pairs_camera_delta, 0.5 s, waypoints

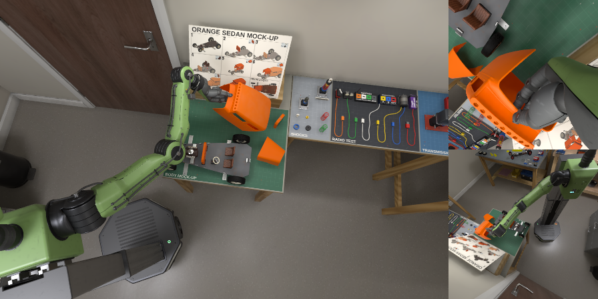R 18 -222 1194, 98 5 17, -18 26 95, 0, tips 16 39 125, 24 54 125, 6 53 126, -11 43 56. Base. Camera 2220, 0 -26 -97

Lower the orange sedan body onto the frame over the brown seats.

position x=+20 y=+4 z=-46 rotation rx=-1.1 ry=+3.2 rz=-1.0 thumb thumb_x=-1 thumb_y=+19 thumb_z=-8 index index_x=-2 index_y=-7 index_z=-3 middle middle_x=+0 middle_y=-8 middle_z=-4 ring ring_x=+0 ring_y=+0 ring_z=+0 | base forward=+0 left=+0 turn_left=+0.0
